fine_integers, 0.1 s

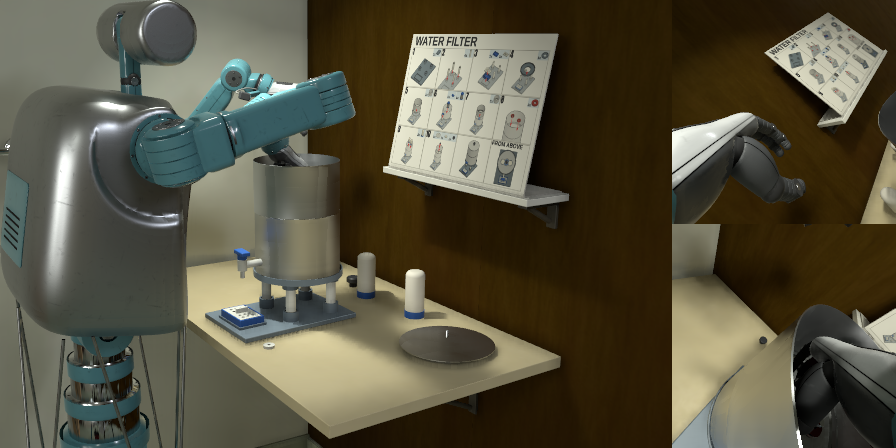R 458 61 252, -14 -1 -99, 99 3 -14, 27, tips 16 18 107, 16 75 108, 6 44 71. L 600 182 412, 43 -25 -87, -75 43 -50, 46, tips 15 -16 124, 24 -77 125, 6 -78 126. Base. Camera -395 -1467 618, 53 82 -23, 84 -54 1
45806,6095,25245,-21196,-21819,1590,2702,1631,1786,10690,1617,7536,10788,622,4442,7107,59977,18211,41246,-14045,24353,-6494,4609,1521,-1649,12416,2403,-7749,12531,633,-7767,12554,0,0,0

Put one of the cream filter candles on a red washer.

45793,6109,28781,-21183,-21827,1594,2694,1606,1763,10692,1611,7552,10783,622,4384,7285,59953,18209,41263,-14043,24351,-6495,4597,1497,-1676,12418,2405,-7682,12540,636,-7763,12558,-21,-2,0
